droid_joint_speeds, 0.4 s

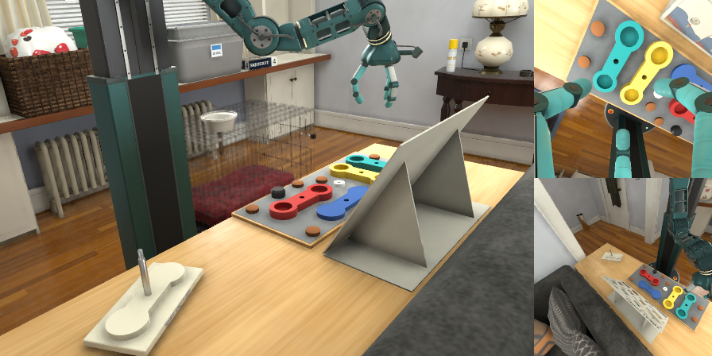R joints -40 37 72 30 -82 132, 457 385 223, 0 0 -100, 1 -100 0, 79, tips 0 -48 152, 41 24 152, -41 24 152. Torso joints 763. Base. Camera 1026 -680 490, -63 67 -38, 74 67 -5

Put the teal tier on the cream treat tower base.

[0.00, 0.00, 0.00, 0.00, -0.01, 0.00, 0.46, 0.000, 0.000, 0.000, 0.000, 0.000, 0.000, 0.000, 0.000, 0.000, -0.095, 0.000, 0.000, 0.000]
